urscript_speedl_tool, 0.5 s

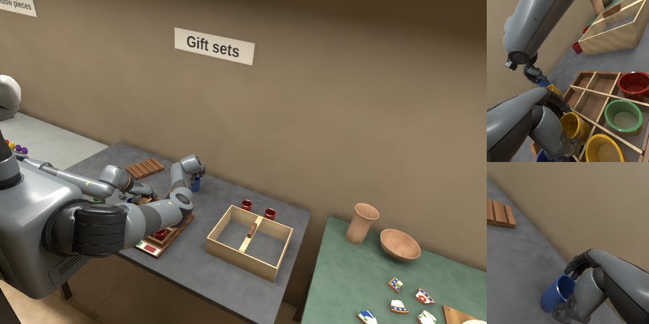R -144 846 1137, 2 99 13, 15 -13 98, 60, tips 16 9 124, 27 85 125, 6 85 125, -13 40 67. L -328 843 900, 0 100 2, -78 1 -63, 42, tips 17 -16 123, 26 -76 125, 6 -75 124, -13 -41 63. Base. Camera 1737, 6 53 85, 99 -12 0

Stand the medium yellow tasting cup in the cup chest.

speedl(in_tool([0.000, -0.001, 0.001, 0.00, 0.00, 0.00]), a=5) # right
rq_move(121) # right
set_thumb([0.002, 0.010, 0.000]) # right
set_index([-0.002, -0.014, 0.000]) # right
set_middle([0.000, -0.009, 0.000]) # right
set_ring([0.000, 0.000, 0.000]) # right
speedl(in_tool([0.001, 0.001, 0.000, 0.00, 0.00, 0.00]), a=5) # left
rq_move(182) # left
set_thumb([-0.002, 0.011, 0.002]) # left
set_index([0.001, -0.007, 0.002]) # left
set_middle([0.000, -0.003, 0.001]) # left
set_ring([0.000, 0.000, -0.003]) # left
set_base([0.000, 0.000, 0.000])
